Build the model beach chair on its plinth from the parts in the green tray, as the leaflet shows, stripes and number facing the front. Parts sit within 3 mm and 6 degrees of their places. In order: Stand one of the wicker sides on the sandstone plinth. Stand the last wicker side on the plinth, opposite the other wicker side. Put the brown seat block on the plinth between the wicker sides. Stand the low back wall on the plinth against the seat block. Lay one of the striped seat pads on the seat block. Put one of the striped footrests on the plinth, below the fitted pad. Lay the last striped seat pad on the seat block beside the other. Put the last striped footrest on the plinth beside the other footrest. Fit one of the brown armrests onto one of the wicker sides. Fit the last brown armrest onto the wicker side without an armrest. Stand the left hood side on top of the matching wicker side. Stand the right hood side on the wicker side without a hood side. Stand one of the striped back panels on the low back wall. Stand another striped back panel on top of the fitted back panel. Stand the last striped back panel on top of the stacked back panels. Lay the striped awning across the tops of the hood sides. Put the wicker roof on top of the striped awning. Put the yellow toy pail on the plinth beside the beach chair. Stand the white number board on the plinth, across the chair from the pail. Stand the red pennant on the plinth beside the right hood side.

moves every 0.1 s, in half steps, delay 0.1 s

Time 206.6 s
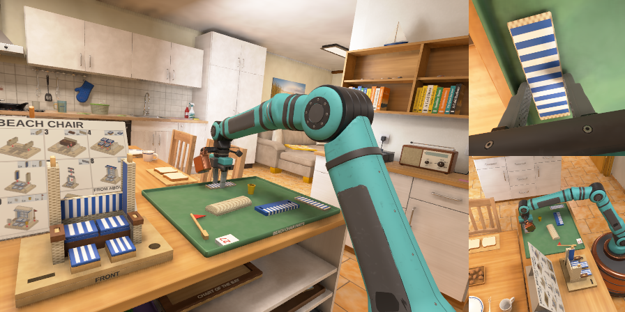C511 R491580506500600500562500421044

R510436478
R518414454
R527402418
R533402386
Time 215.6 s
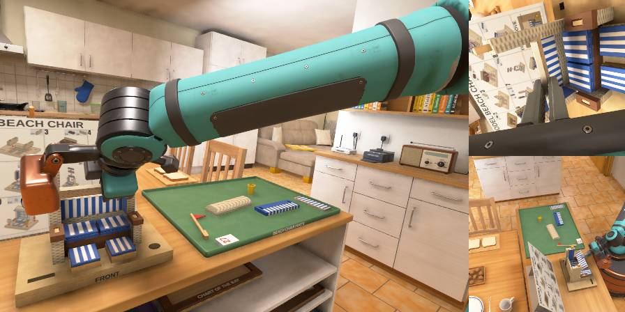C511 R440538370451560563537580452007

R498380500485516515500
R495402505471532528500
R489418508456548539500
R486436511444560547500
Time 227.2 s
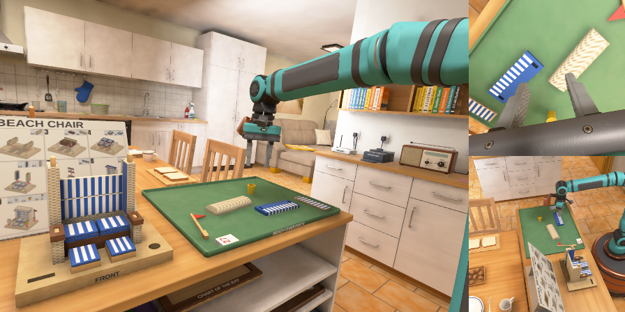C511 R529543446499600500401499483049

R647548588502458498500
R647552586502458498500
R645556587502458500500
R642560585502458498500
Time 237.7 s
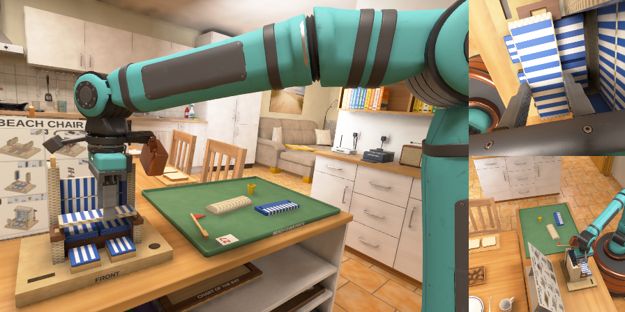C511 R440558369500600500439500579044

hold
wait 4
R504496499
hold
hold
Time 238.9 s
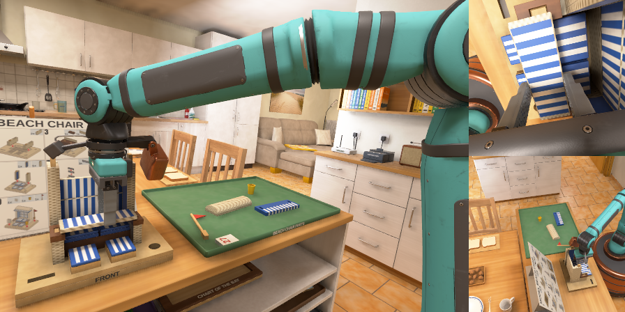C511 R441561369500600500439500579044

R502502500502500500509
R502498498
R502484498
R504472497
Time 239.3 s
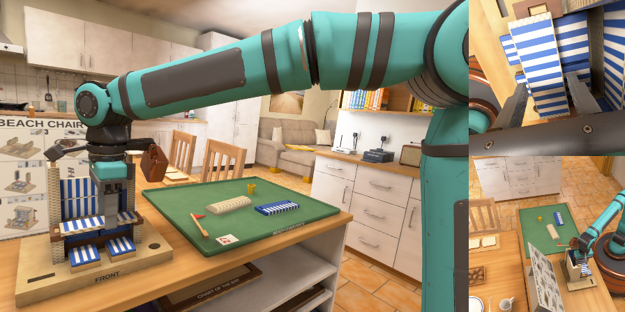C511 R441561369500600500439500579053

R515466491505500505500
R527468483512500510500
R541474470529500523500
R546480461547502536500
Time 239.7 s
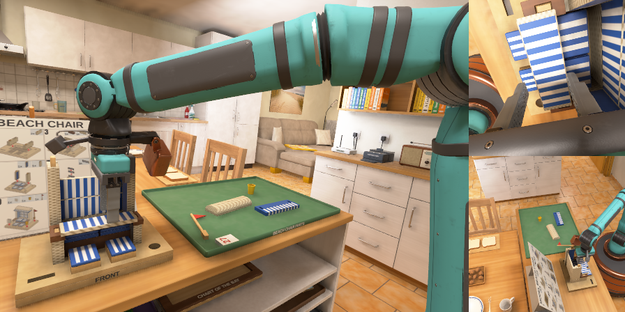C511 R444556367495600506439492579053

R529486460561502545500
R504492467567500551487
R470500479560498548500
R449504491548498540500
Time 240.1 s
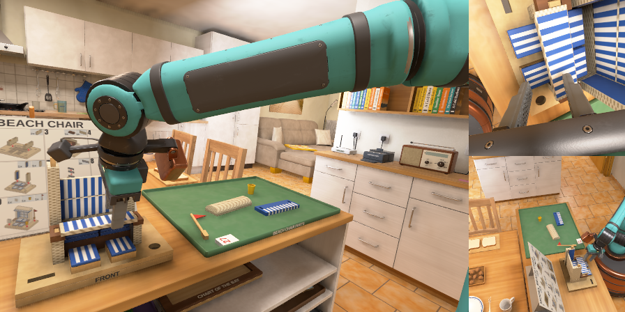C511 R446555362472588539447452570040

R449510499534498528500
R462510505
R481508506
hold
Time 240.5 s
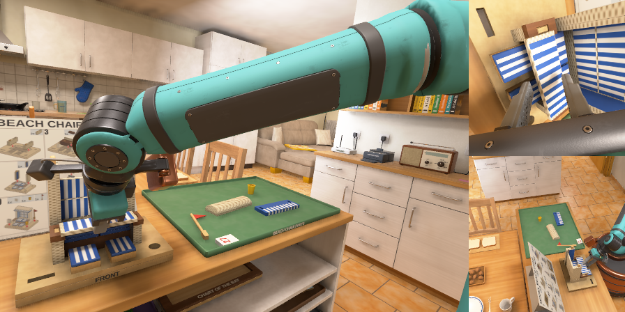C511 R439557362461577550453437561040

R498500502502500502500
R502498500
hold
hold
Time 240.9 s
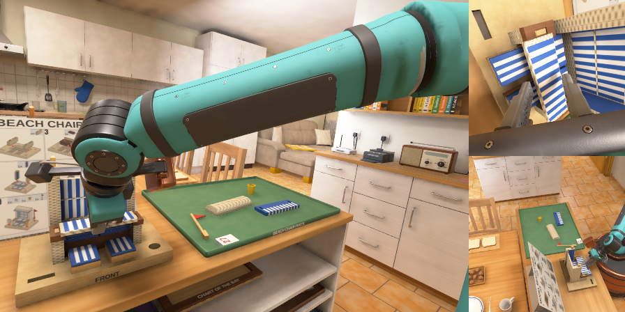C511 R439557362461577551453436561040

R497508505
R492518512
R489524516
R491522516500498500500
R492512512
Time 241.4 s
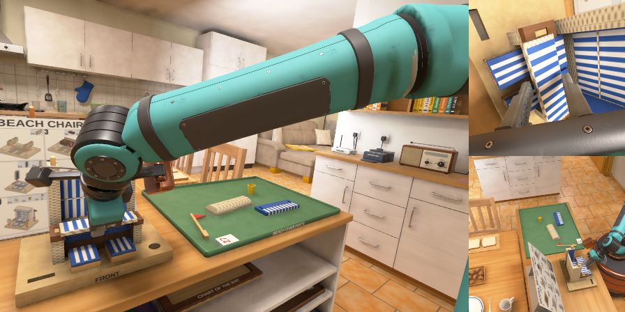C511 R437560364461577551453436561040

R495502507
R495486507
R495474507
R492466512
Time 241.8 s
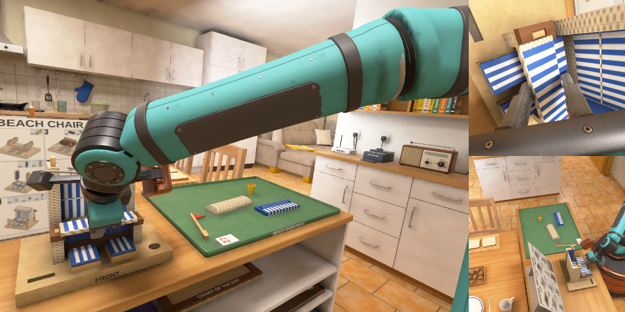C511 R436561366461577551453436560040

R490464512
R494472511
R497482507500500502460
hold
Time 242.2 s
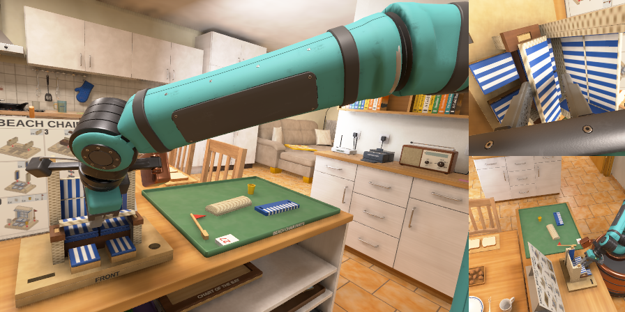C511 R434556368461577551453436560036

R500494500
hold
R502494498
R502482498
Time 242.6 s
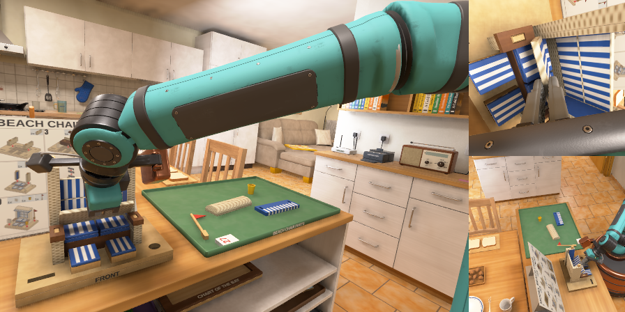C511 R434555368460576551453435560007

R502464498
R504432497
R504402499
R504376499
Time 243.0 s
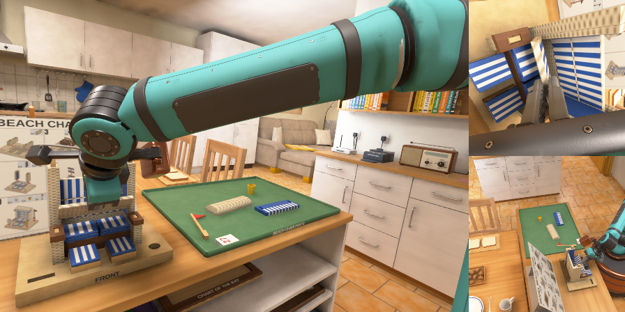C511 R434549368460576551453436560007

R504364499500500498500
R506372499503494493500
R510386498508482486500
R516406501516464475500
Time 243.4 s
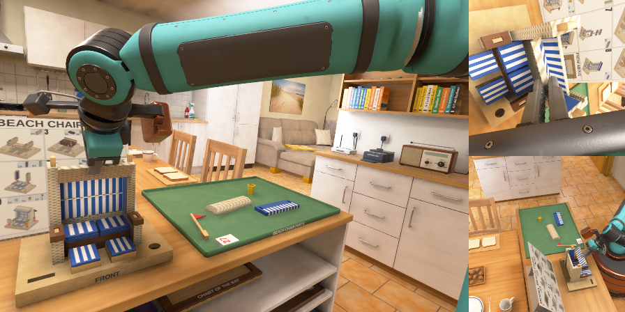C511 R435529368461577550451436559007

R523422502523444461500
R525438505529428450500
R524452508532416443500
R520464510532410441500
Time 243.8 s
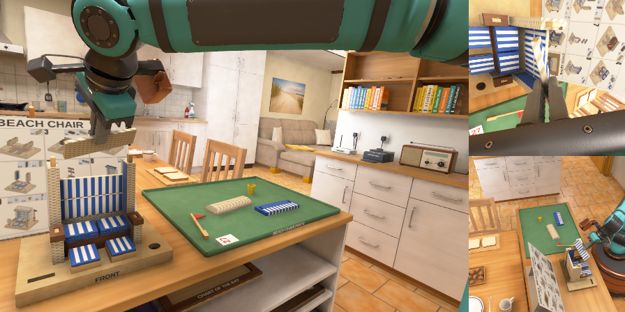C511 R438517369463579548423445532007

R518474511532408441500
R512480512530406443500
R510484512530406443500
R505488515530404445500
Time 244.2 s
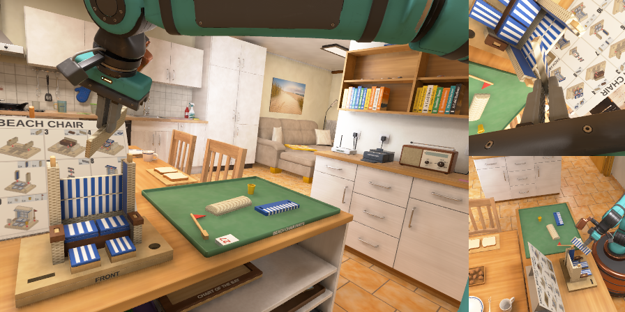C511 R440513371466583544406473478007

R501492516528402446500
R497494517528402446500
R493498518527400448500
R489498518525400450500
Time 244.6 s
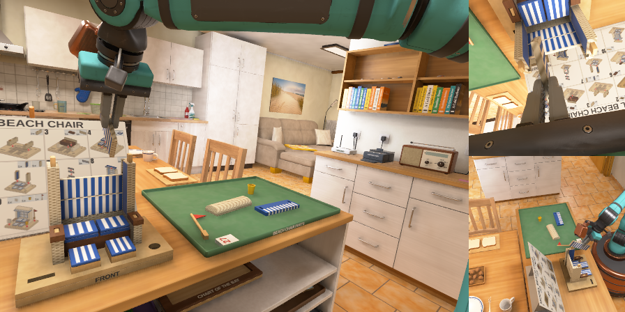C511 R440512374469586540429507430007

R486502521523398451500
R480506522523398451500
R476508523522398453500
R474512523520400455500
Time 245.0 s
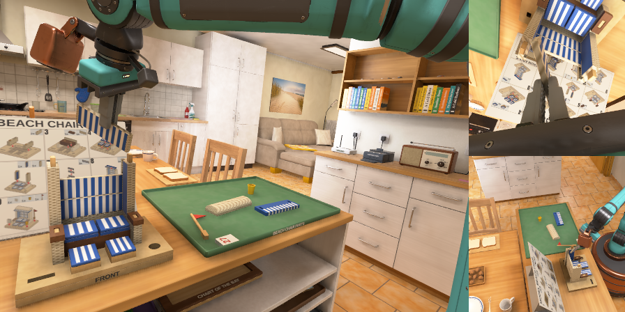C511 R437513377472589535483531407007

R472514524519406460500
R472516522516416464500
R473520517513430471500
R480528512508450480500
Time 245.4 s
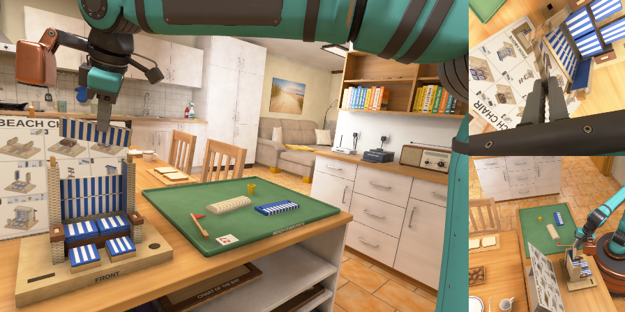C511 R432516381476592531538538416007

R487534508506468487500
R495534505503482493500
R500530502
R502520500
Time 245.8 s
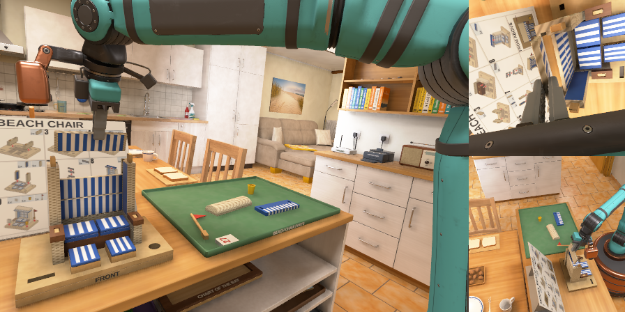C511 R429521383477593529556537426007

R502510498
hold
hold
hold
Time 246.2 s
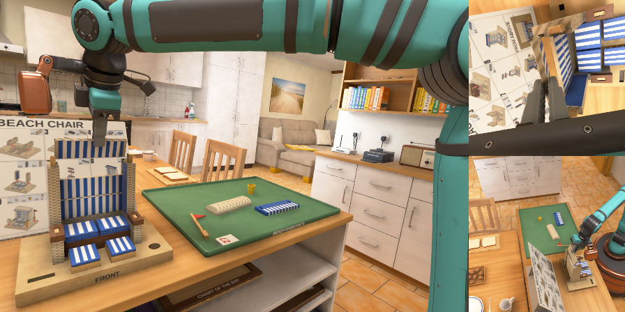C511 R429524383477593529556537426007

R501488496507504495500
R499480492510506488500
R496484491513508483500
R497496493513508485500
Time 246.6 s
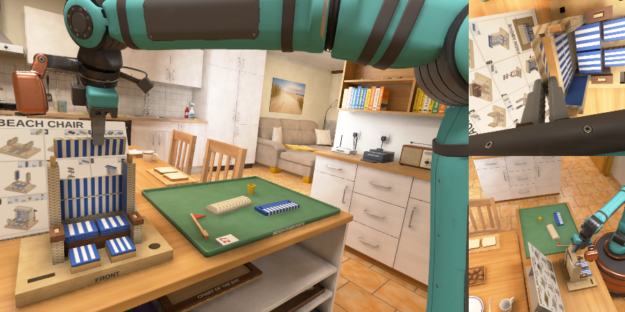C511 R429522382482592534556538426007

R499504494510506488500
R501502496
hold
hold
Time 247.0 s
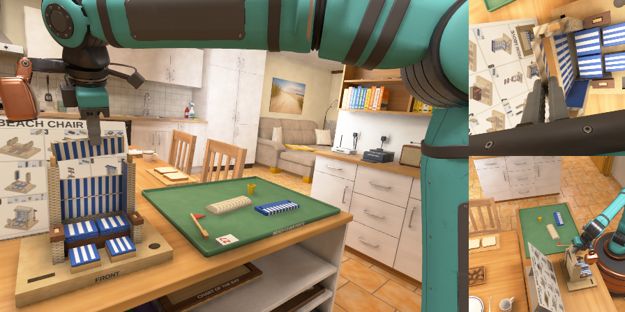C511 R428523382488592538556538426007

hold
R502500498
R502504498
R502508498
R502510498
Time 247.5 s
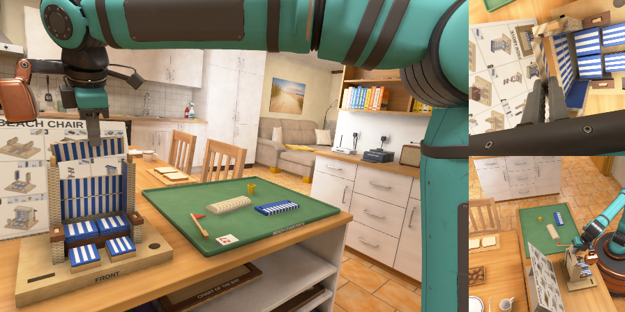C511 R428524381488592538556538426007

R502508498
R502496500
hold
hold
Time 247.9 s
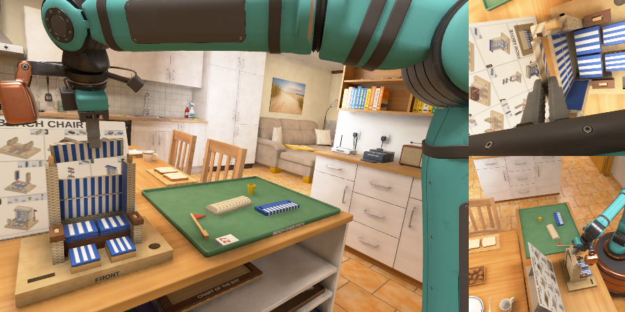C511 R428524381488592538556538426007

hold
hold
hold
R505496495
R505496495498500498500
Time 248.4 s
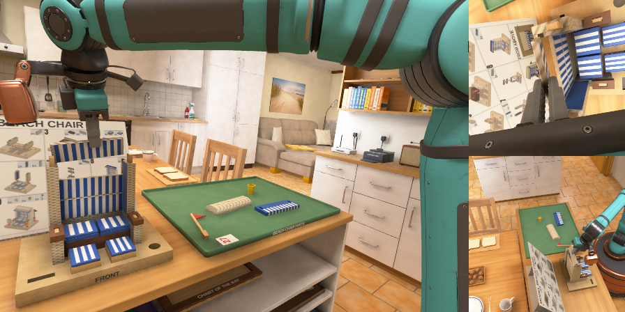C511 R428524381488592538556538426007

R504496497488500490500
R498496502476500482500
R495498507467500474500
R494502511462500471500
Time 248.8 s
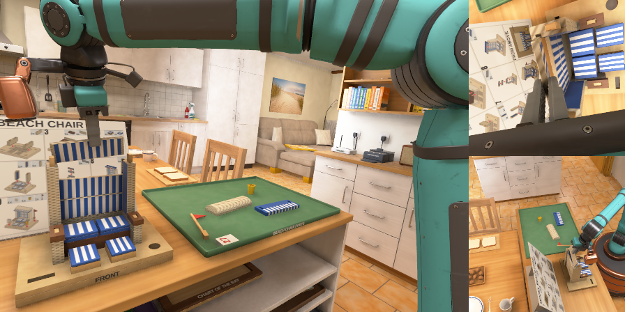C511 R428524382495596529559526423007

R494504511464500472500
R496508509471500477500
R497510507479500484500
R500510502
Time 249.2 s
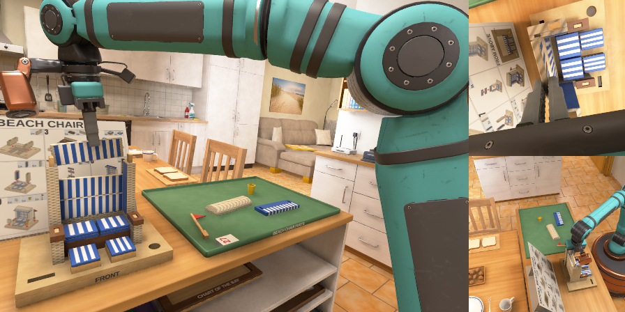C511 R427525383509599512561504421007

R502506502493502495500
hold
R502498500
hold
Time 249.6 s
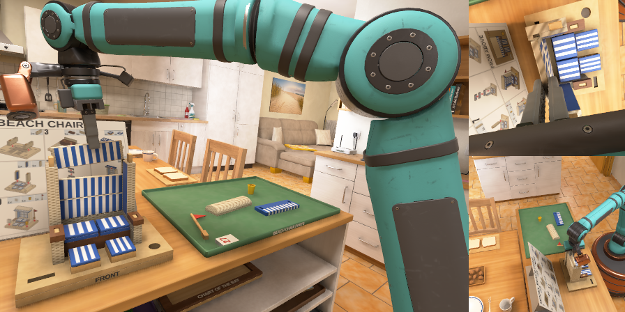C511 R427526384511599508561500420007

hold
R502490498
R504482497
R504470497
R504460499
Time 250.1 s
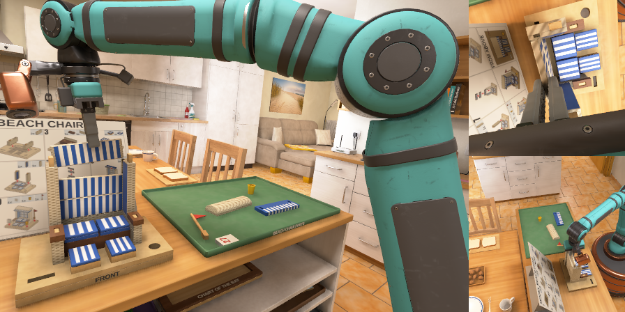C511 R427524384511599508560500420007

R502456500
R502458500
R502466498
R504476497
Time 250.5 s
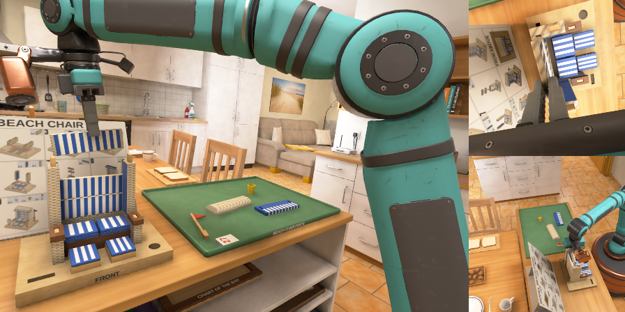C511 R426518384511599508560500420007

R504484497
hold
hold
hold
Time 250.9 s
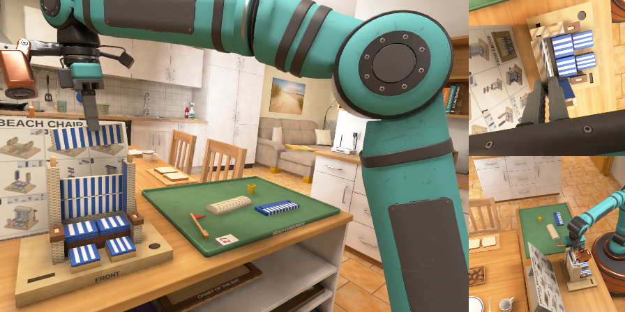C511 R427517384511599508561500420007

R502486500
R504478497502500502500
R506476497508500509500
R509484496514498520500
R513498495522496532500
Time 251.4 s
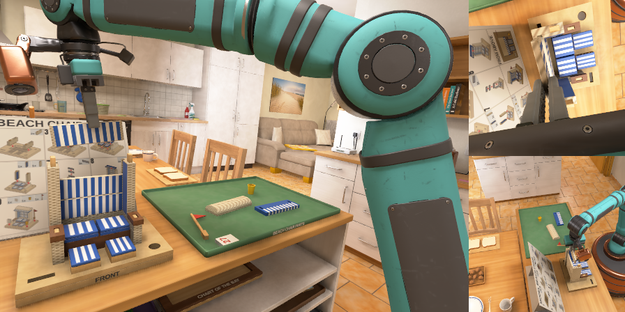C511 R427514384509599510560503420007

R517514495531496543500
R517530493532496543500
R515540493528496540500
R509538494519498527500
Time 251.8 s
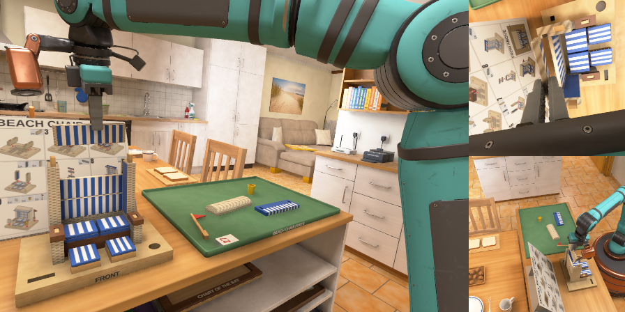C511 R429517383488596525559527424007

R506532497
hold
R502510498
hold
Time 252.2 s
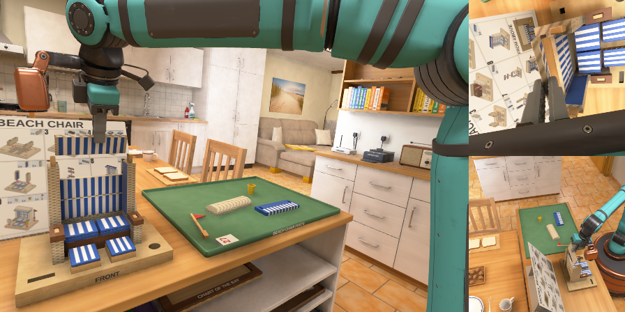C511 R429522383480593531556537426007

hold
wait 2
R504502499
R504506499
R504510497
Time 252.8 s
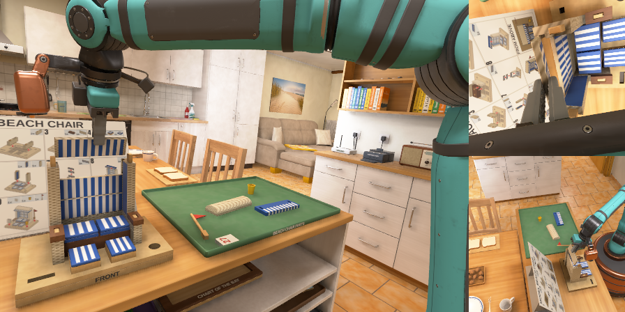C511 R429523383480593531556537426007

R504510497
R502508498
R502506500
R502504500
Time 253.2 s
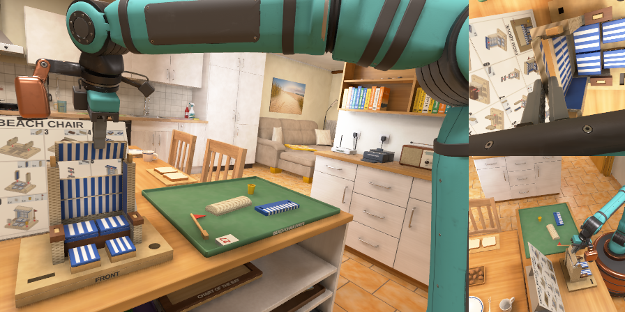C511 R430525383480593531556537426007

R502504500
R504504497
R504504497
R504506497
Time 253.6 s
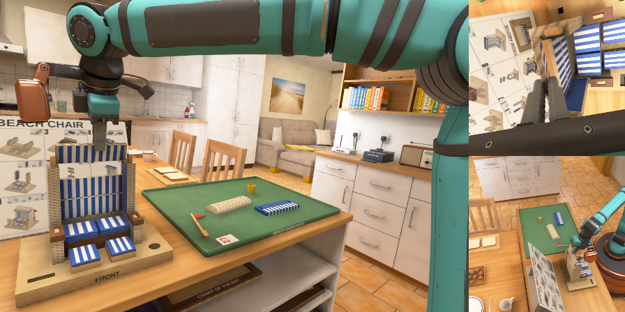C511 R430526383480593531556537426007

R502504498
R502504500
R502496498
hold
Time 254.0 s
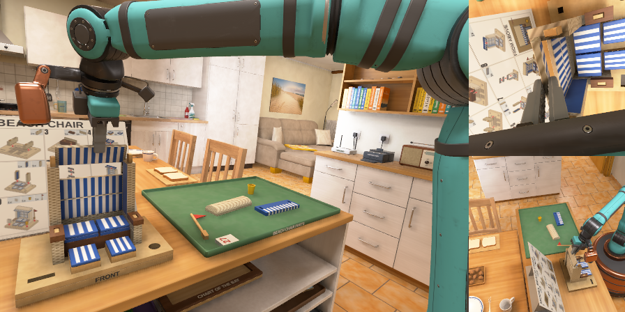C511 R430527383479593532556538426007

hold
hold
R504496499
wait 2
R505496495
R503496495495498497500
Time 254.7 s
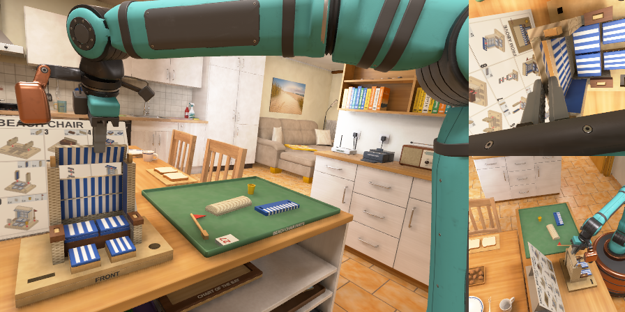C511 R430527383480593531556537426007

R502496498484498489500
R497498505472500479500
R494500509464500472500
R494502511464500470500
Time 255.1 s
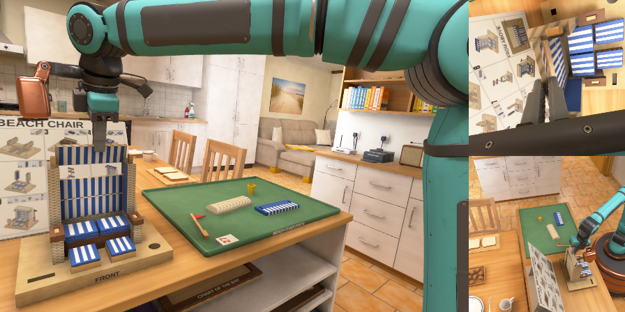C511 R429527383488597520559523423007

R496506509467500474500
R497508507474500479500
R499510504481500485500
R498508502
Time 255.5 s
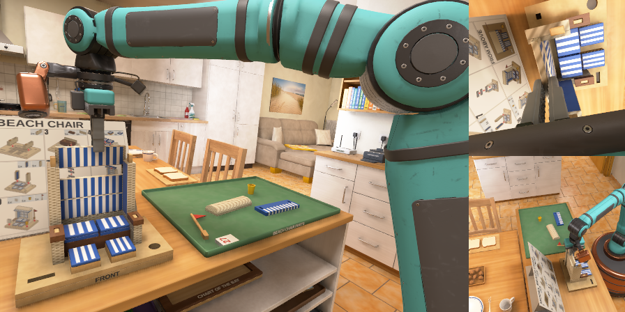C511 R428528385501600504561503421007

hold
hold
hold
R502502500
R502506500
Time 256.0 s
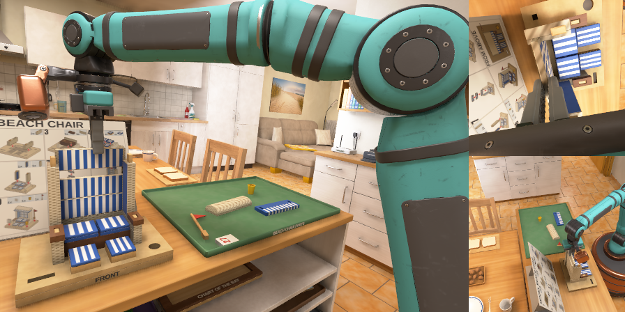C511 R428529385502600502561500421007

R502510500
R504512497
R504512497
R504510497
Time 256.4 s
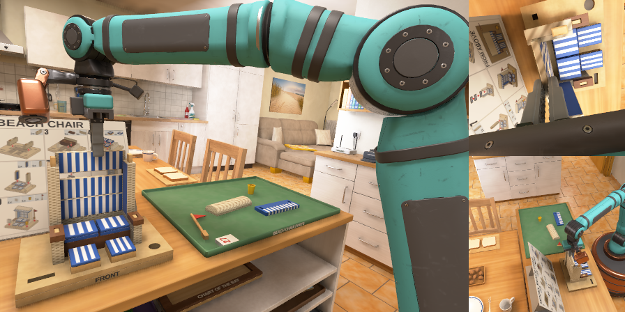C511 R428531385502600502561500421007

R502508498
R502506500
R502504500
R502504500
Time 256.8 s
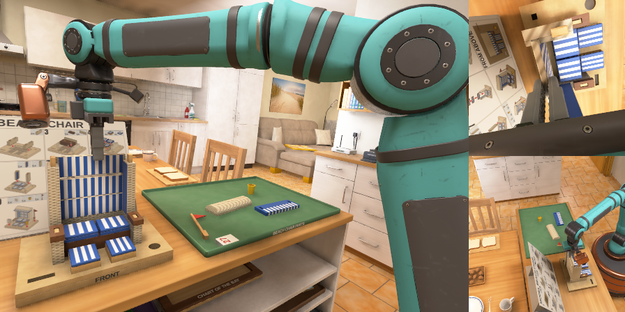C511 R428533385502600502561500421007

hold
hold
hold
R504498497500500500510
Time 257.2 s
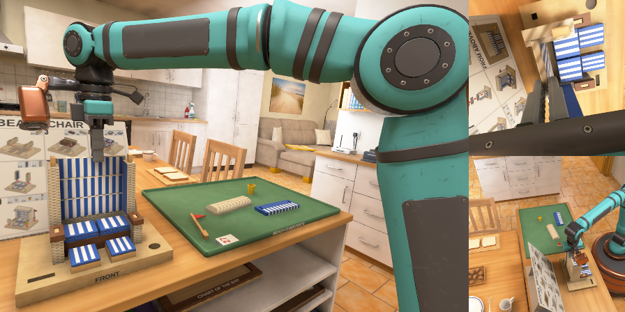C511 R428534385502600502561500421007

R504498497500500500507
R502496500
R502482500
R502464500
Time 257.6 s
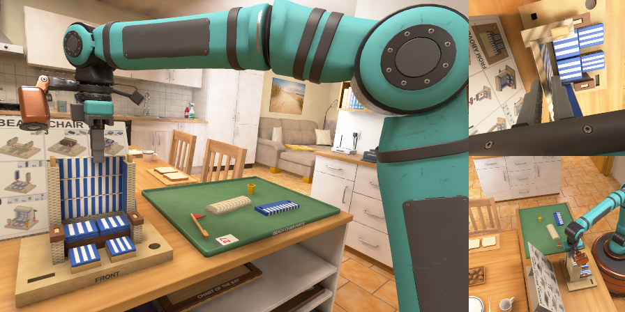C511 R428534385502600502561500421014

R506446501
R515438505
R538448519
R568466536
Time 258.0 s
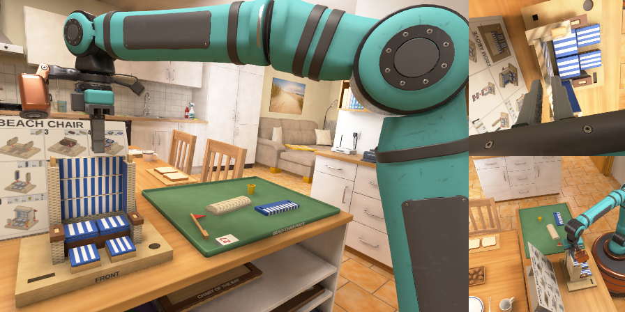C511 R429526386502600502561500421014

R603486558
R630502573500500500540
R645516580500502502540
R652526583500502502540
